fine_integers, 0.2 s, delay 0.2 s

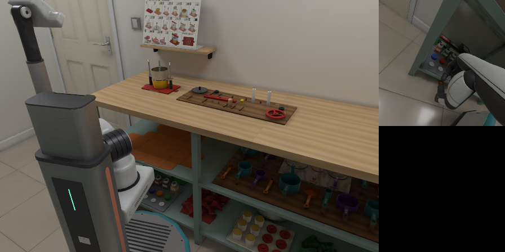R 419 373 269, 2 -2 -100, 92 -40 2, 6, tips 25 47 154, 25 84 157, 9 64 89, -14 61 80, -31 59 72. Base. Camera -795 -582 1495, 84 25 -48, 27 -96 -3
41854,37321,26920,26104,17058,125,597,2458,4654,15414,2538,8369,15681,907,6393,8938,-1396,6073,7963,-3098,5895,7233,0,0,0

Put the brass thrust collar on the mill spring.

41910,37393,30240,26099,17052,117,0,2514,5243,15170,2639,7790,15420,908,6395,8929,-1415,6112,7934,-3040,5894,7233,0,0,0
